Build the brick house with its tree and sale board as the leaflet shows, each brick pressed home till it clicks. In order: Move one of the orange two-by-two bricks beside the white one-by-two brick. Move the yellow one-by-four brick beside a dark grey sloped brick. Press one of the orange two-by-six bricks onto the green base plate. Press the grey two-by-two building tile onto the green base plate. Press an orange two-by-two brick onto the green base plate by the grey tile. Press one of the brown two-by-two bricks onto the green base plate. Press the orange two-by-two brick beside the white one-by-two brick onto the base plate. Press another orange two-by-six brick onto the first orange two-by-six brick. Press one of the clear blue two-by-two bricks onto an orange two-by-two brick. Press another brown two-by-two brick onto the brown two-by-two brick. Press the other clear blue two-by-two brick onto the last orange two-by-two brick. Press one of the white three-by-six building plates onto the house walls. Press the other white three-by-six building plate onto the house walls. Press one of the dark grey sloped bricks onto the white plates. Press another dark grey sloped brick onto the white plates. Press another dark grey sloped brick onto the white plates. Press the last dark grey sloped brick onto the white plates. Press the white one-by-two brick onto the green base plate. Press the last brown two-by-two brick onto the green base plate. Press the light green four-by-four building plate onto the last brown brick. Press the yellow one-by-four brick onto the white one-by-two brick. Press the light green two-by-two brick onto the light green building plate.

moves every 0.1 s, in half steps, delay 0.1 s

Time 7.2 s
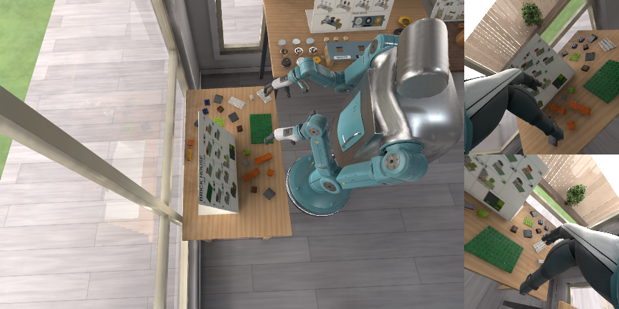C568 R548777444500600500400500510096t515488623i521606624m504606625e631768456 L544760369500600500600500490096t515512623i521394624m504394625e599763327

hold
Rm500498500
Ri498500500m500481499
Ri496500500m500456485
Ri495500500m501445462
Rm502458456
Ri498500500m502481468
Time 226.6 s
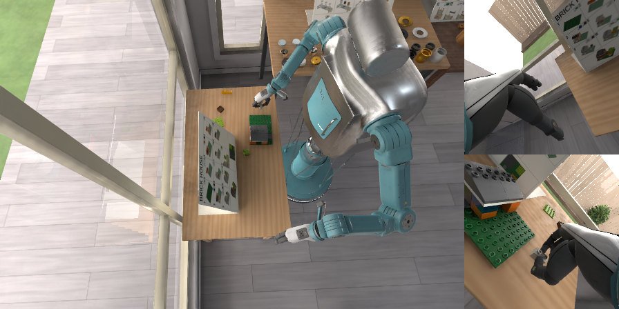C568 R531823454500600500402500480003t518533607i518559608m507544564e595744514 L549762271500600500596500527096t515512623i521394624m504394625e639738285

R541508431500520500500e548548431
R531514446500516500500e538536440
R518516468500512500500e523522456
R510514485500506500500
R503510495
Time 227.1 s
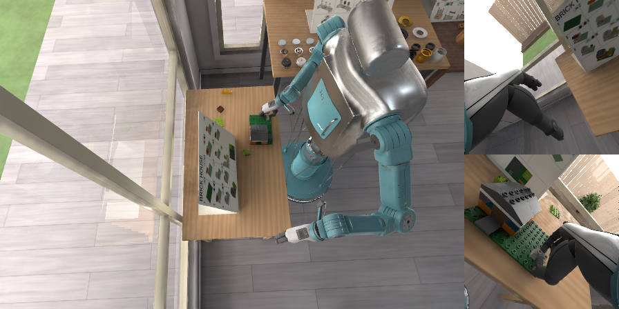C568 R540826440500600500400500495004t518533607i518558608m507545563e607755497 L549762271500600500596500527096t515512623i521394624m504394625e639738285

hold
hold
hold
R500502500500502500500
R500506500500504500500
R500508500
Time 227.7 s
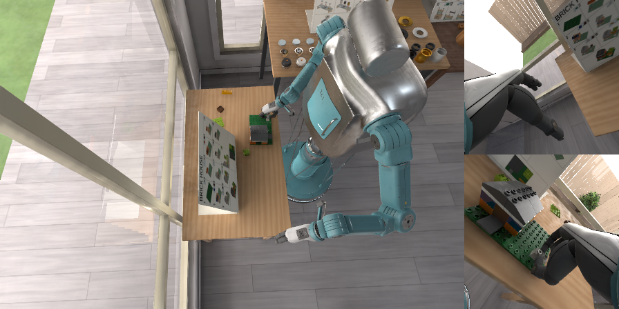C568 R540827439500600500400500496004t518533607i518558608m507545563e607755496 L549762271500600500596500527096t515512623i521394624m504394625e639738285

R498508501
R498506501
R498506501
R500510500
R502514501
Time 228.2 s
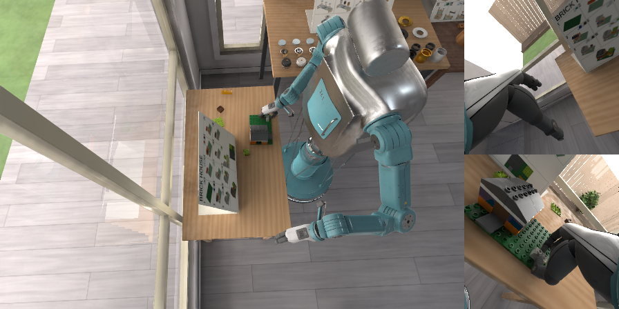C568 R540829440500600500400500497004t518533607i518558608m507545563e608756495 L549762271500600500596500527096t515512623i521394624m504394625e639738285

R502514501
R503514503
hold
hold
R501504502t500509496i502491496
R500498500t500503499i501497499
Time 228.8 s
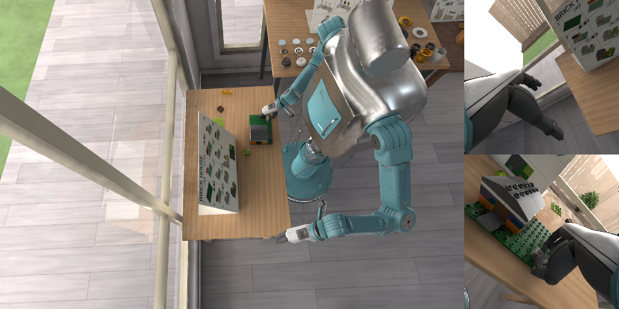C568 R540830439499600499400499497004t519533606i518559607m507545563e608756494 L549762271500600500596500527096t515512623i521394624m504394625e639738285

R498492501t500499500i500501500
R498484501500502500500t500498500
R496466501500506500500t500497500i499502499
R490450503500512500500t500497500i499502499
R467440509500520500500t499496500i499506500m500499504
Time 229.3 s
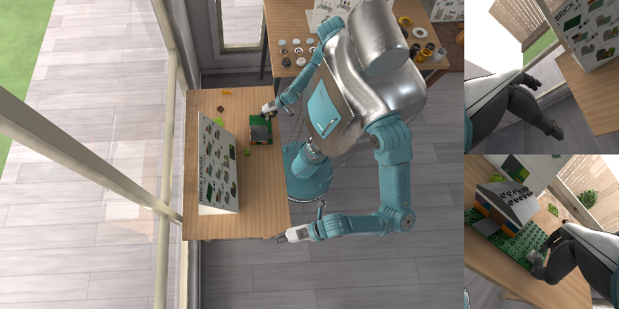C568 R539824440500600500400500500007t519530607i518561607m507545563e608756495 L549762271500600500596500527096t515512623i521394624m504394625e639738285

R438438517500526500500m500498507e468516488
R406458527502528499500t499499500m500499509e442524478
R383482536502530499500e425528468
R371496537500532500500m500501504e415528461
R369502537500532500500e409522456
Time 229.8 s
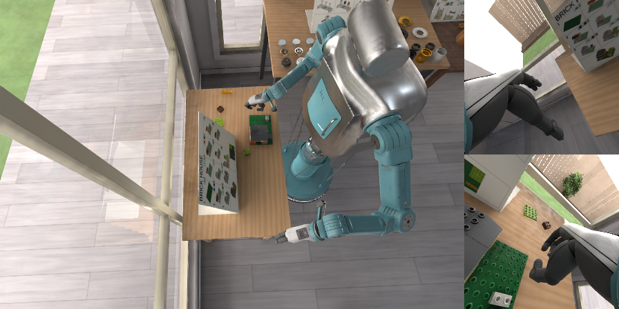C568 R517814446500600500403500524012t518527607i517566607m507543572e598760490 L549762271500600500596500527096t515512623i521394624m504394625e639738285

R369502537500532500500m500500502e406514453
R372502539501532502500e403506454
R377508537501532502500
R387518535501530502500
R414532525501528502500
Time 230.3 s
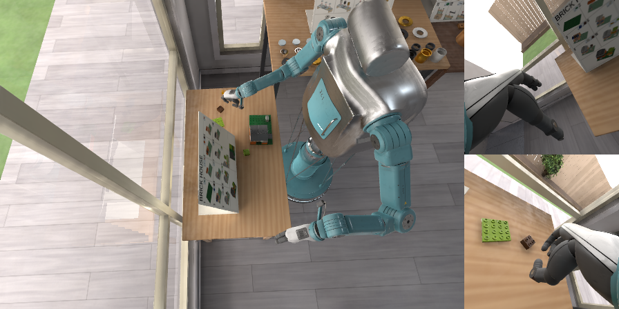C568 R484816456501600500414501551012t517527607i517566608m507543574e573763478 L549762271500600500596500527096t515512623i521394624m504394625e639738285

R446542515502522501500
R473538507502516501500
R490528503501510502500
hold
hold
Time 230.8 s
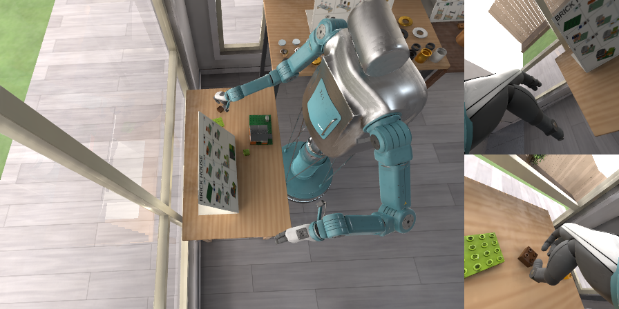C568 R473824459500600500423500564012t517527607i517566608m507543574e560761468 L549762271500600500596500527096t515512623i521394624m504394625e639738285

R502502499
hold
hold
R494504491t500499500i500501500
R487510483
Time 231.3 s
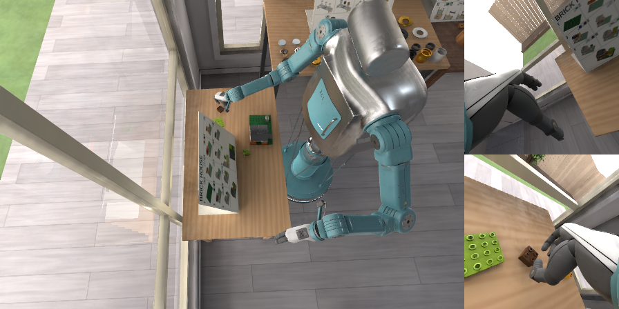C568 R473825459500600500423500564012t517527607i517566608m507543574e560761468 L549762271500600500596500527096t515512623i521394624m504394625e639738285

R490518486
R497522495
R500518500
R500510500
hold
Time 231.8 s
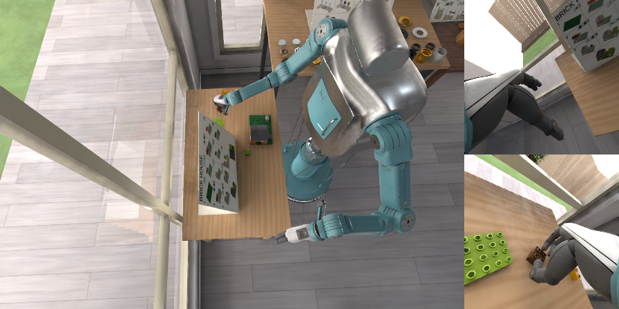C568 R471829457500600500423500564013t518527607i517567607m507543574e557760465 L549762271500600500596500527096t515512623i521394624m504394625e639738285

Rt500503500i500498501
Rt500505500i500495501
hold
Rt500503500i501495500
Rt500501500
Rt500500499i501497499m500500499
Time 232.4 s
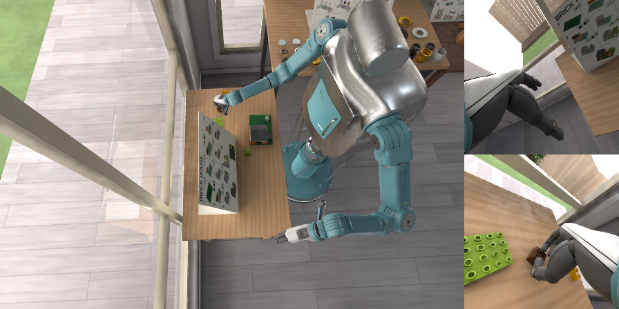C568 R471829456500600500423500564007t518531607i518563608m507543574e557760465 L549762271500600500596500527096t515512623i521394624m504394625e639738285

Rt500503497i501495497m500500497
Rt500505496i501493496
Rm500500497
R502496499t500507497i501492497m500500497
R508490498m500500497
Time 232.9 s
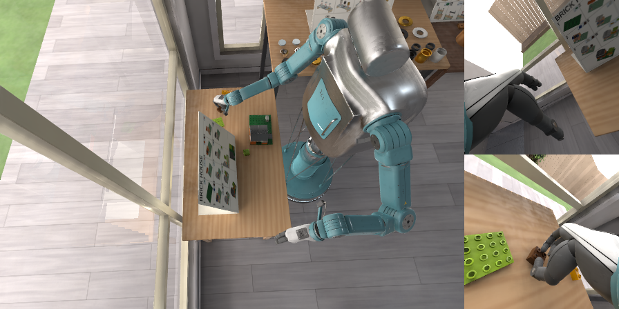C568 R471829456500600500423500564007t518530606i518562607m507543571e557760465 L549762271500600500596500527096t515512623i521394624m504394625e639738285

R523478492500492500500m500500497
R543472484500482500500t500506497i501493497m500500497
R572472476500470500500t500505497m500500497e571518549
R595474468500462500500m500500497e585514562
R612480462500456500500t501506497i502492496m500500497
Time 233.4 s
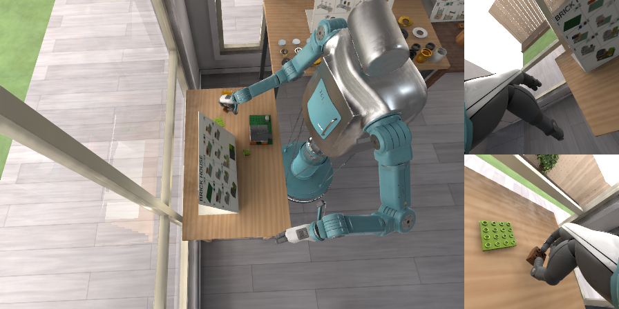C568 R483823452500600500414500551007t518531607i518562608m507543566e567763471 L549762271500600500596500527096t515512623i521394624m504394625e639738285

R621486457499454498500t501507497m500501498
R621494457501452498500i502491496m500501498
R614502461499454498500m500501499
R595510468499458498500m500501499e551478552
R572516476500464500500
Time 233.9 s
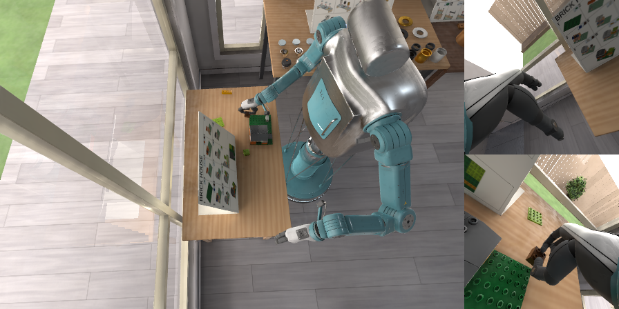C568 R514821442500600500401500513007t518531607i518562608m507545563e591762486 L549762271500600500596500527096t515512623i521394624m504394625e639738285

R543518484500476500500
R523518492499484498500
hold
hold
hold
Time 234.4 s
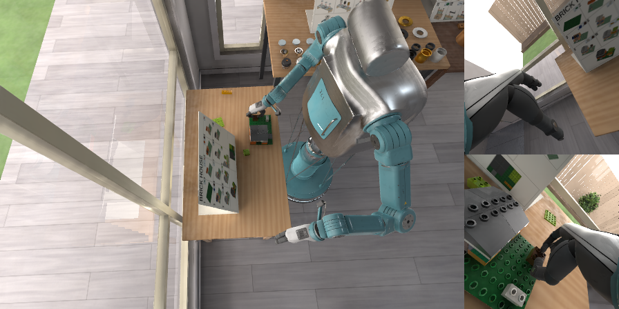C568 R522824439500600501400500495008t518531607i518562608m507545563e595759493 L549762271500600500596500527096t515512623i521394624m504394625e639738285

hold
hold
hold
R498500501
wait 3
R499504498
R499506498
R499508498
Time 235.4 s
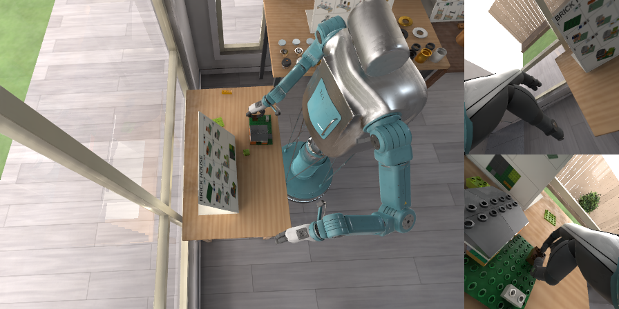C568 R522824439500600501400500496008t518531607i518562608m507545563e595759493 L549762271500600500596500527096t515512623i521394624m504394625e639738285

R500508500
R500508500
R499506502
R501512502
R503518503
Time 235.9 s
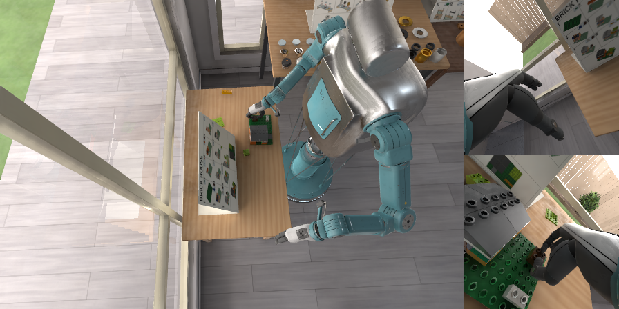C568 R521826439500600500400500496008t518530607i518562608m507545563e595760492 L549762271500600500596500527096t515512623i521394624m504394625e639738285

R505522503
R507522504
hold
hold
R502510501t500505498i501493498
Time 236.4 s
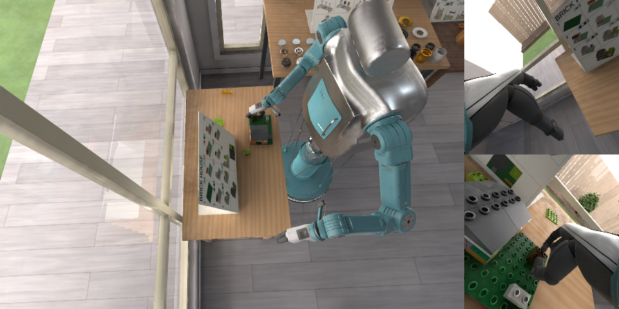C568 R522827439499600500400499496008t518531606i518562607m507545563e595760492 L549762271500600500596500527096t515512623i521394624m504394625e639738285

R500500500t500502499i500498499
R498492499t500499500i500501500
R498484499i500501500
R496466499500498500500i500501500
R492452500500494500500t499496500i499504500m500499503
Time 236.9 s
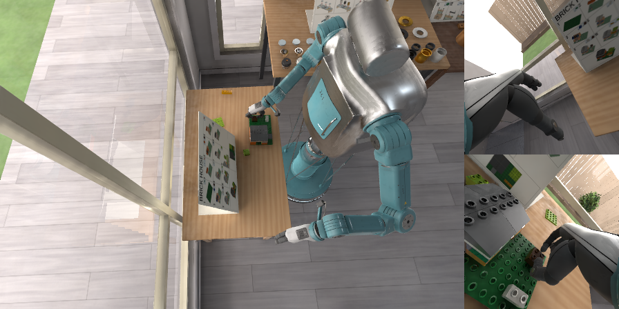C568 R521825439500600500400500496009t518530606i518563608m507545563e595760492 L549762271500600500596500527096t515512623i521394624m504394625e639738285

R465442499500490500500t499491501i499510500m500499506
R433442497500486500500t497487501i498514500e430490519
R401468494500484500500t498488504i498514504m500500506e408492504
R378498493500484500500t498491504i498509504m500500506
R365510493500484500500
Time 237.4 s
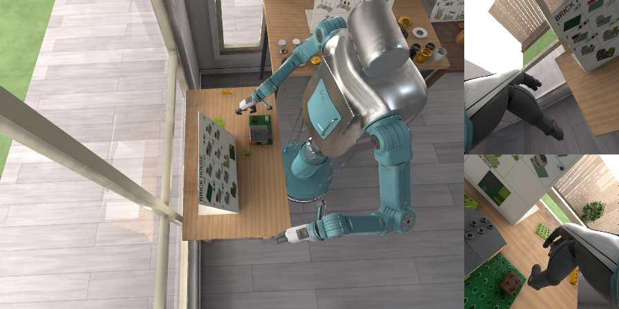C568 R505814438500600501401500484030t516516609i516579610m507544570e582758495 L549762271500600500596500527096t515512623i521394624m504394625e639738285

R363508491500482500500
R369510492498482501500m500500501
R380516493498484501500
R410532495499486502500
R443546497499488502500
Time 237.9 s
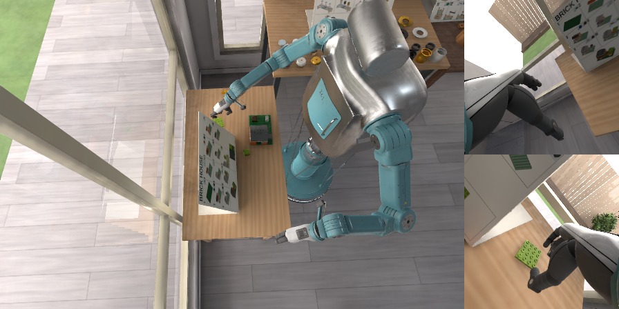C568 R471817436501600500405501470035t515512611i515581612m507544574e555754485 L549762271500600500596500527096t515512623i521394624m504394625e639738285

R475544499501492502500
R492530500501494502500
R500514500
hold
hold
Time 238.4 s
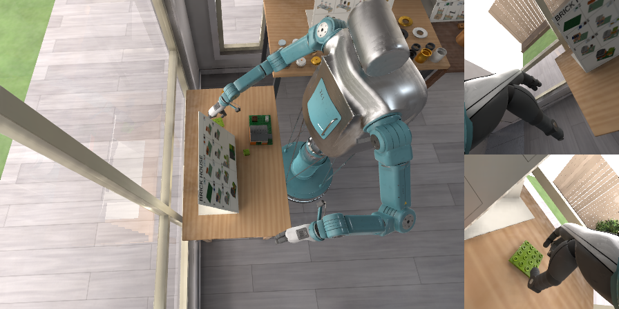C568 R466825436500600500407500464035t515512611i515581612m507544574e548752478 L549762271500600500596500527096t515512623i521394624m504394625e639738285

hold
hold
R500502500
R502502499
hold
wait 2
